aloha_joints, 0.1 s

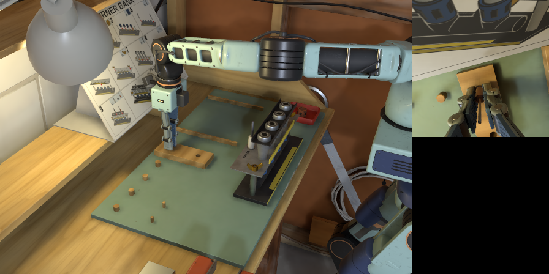R joints -44 82 -72 71 -104 -76 156, 637 116 54, 0 0 -100, -1 -100 0, 11. Torso joints 379. Base. Camera 55 1199 835, 34 -78 -53, -91 -41 2
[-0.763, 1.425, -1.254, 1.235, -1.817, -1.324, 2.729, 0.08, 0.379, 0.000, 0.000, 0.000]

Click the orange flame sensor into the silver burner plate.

[-0.767, 1.407, -1.264, 1.241, -1.829, -1.338, 2.729, 0.00, 0.379, 0.000, 0.000, 0.000]
